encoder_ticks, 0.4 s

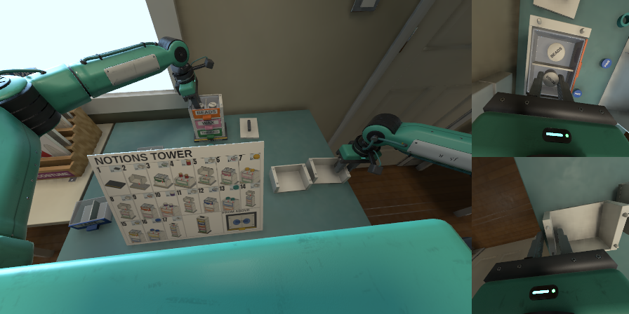R joints 68 84 -87 121 -102 75 -137, 425 -443 39, 1 0 -100, 8 100 0, 30. L joints 90 24 -92 75 98 -79 141, 698 75 152, 0 -20 -98, -100 -1 0, 29. Torso joints 560. Base. Head -6 54. Camera 127 -9 591, 58 -6 -81, -11 -99 0
2826,3005,1055,3421,884,2897,489,30,3076,2317,996,2897,3163,1153,3647,29,560,0,0,2048,1979,2663

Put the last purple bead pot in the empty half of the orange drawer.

2824,3004,1055,3420,883,2896,489,7,3076,2317,996,2895,3163,1152,3646,39,560,0,0,2048,1980,2663
